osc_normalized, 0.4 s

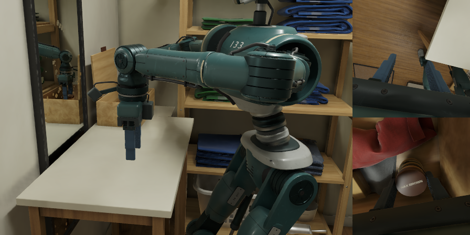R 296 -742 68, -1 0 -100, -36 -93 1, 57. L 441 258 217, 0 -1 -100, -30 -95 1, 60. Base. Camera 527 1046 542, -22 -93 -30, -97 22 2

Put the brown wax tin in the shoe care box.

[-0.003, -0.001, -0.010, 0.000, 0.000, 0.000, 0.05, 0.000, 0.000, 0.000, 0.000, 0.000, 0.000, -0.08, 0.000, 0.000, 0.000]
